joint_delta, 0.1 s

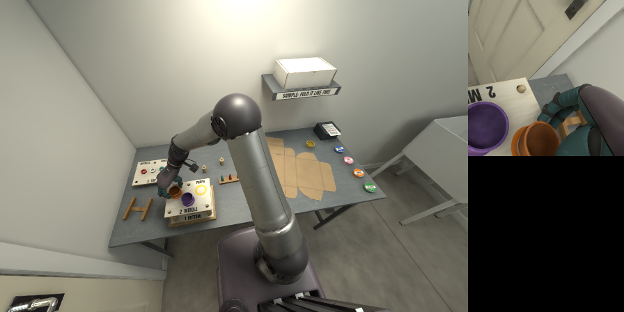R joints -23 40 14 93 36 55 -116, 378 349 147, -1 1 -100, -61 80 1, 44, tips 15 16 124, 24 75 126, 7 75 126, -10 42 56, -22 42 51. Torso joints 726. Base. Camera 17 142 786, 62 -11 -78, -17 -98 0

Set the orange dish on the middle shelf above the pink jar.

R500498500499499502502503t500498500i500502500m500502500r500500500l501500500 B500500500
